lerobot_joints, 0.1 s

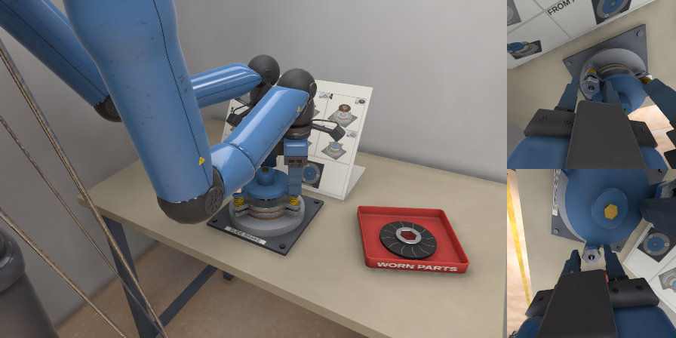R joints -4 3 105 0 -108 -121, 448 -189 122, 0 0 -100, 82 57 0, 45. L joints -34 25 74 0 -99 9, 498 -68 122, 0 0 -100, -43 -90 0, 45. Torso joints 830. Base. Camera -140 -574 586, 65 56 -52, 63 -77 -4
{"right_j1.pos": -4.1, "right_j2.pos": 3.0, "right_j3.pos": 104.7, "right_j4.pos": 0.0, "right_j5.pos": -107.8, "right_j6.pos": -120.8, "right_grip.pos": 48, "left_j1.pos": -34.1, "left_j2.pos": 24.9, "left_j3.pos": 74.4, "left_j4.pos": -0.1, "left_j5.pos": -99.4, "left_j6.pos": 8.7, "left_grip.pos": 48, "t1.pos": 830.2, "forward.pos": 0.0, "left.pos": 0.0, "turn_left.pos": 0.0}

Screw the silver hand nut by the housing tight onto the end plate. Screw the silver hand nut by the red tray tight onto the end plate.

{"right_j1.pos": -4.1, "right_j2.pos": 3.0, "right_j3.pos": 104.6, "right_j4.pos": 0.0, "right_j5.pos": -107.8, "right_j6.pos": -148.8, "right_grip.pos": 6, "left_j1.pos": -34.1, "left_j2.pos": 24.9, "left_j3.pos": 74.3, "left_j4.pos": 0.0, "left_j5.pos": -99.4, "left_j6.pos": 36.6, "left_grip.pos": 5, "t1.pos": 830.2, "forward.pos": 0.1, "left.pos": 0.1, "turn_left.pos": 0.0}
